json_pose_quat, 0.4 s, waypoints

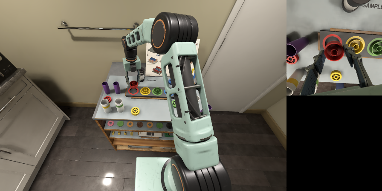R 580 214 122, -1 0 -100, 31 -95 0, 56. Base. Camera -3 136 685, 64 1 -77, 2 -100 0
{"arm": {"position": [0.580, 0.214, 0.122], "rotation": [0.001, 0.988, 0.157, -0.006], "gripper": 0.056}, "base": [0.000, 0.000, 0.000]}

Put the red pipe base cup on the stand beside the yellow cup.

{"arm": {"position": [0.580, 0.221, 0.081], "rotation": [-0.001, 0.988, 0.157, -0.003], "gripper": 0.054}}
